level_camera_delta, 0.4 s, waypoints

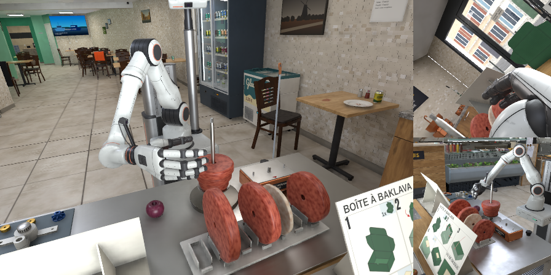R -53 341 702, 95 -1 31, 31 -9 -95, 136, tips 22 -16 175, 30 146 177, 6 147 177, -18 149 172, -40 143 148. Camera 571, -2 40 91, 100 4 0

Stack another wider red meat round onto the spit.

R544428493510520520478t500510502i500482501m500482501r500481501l501486506
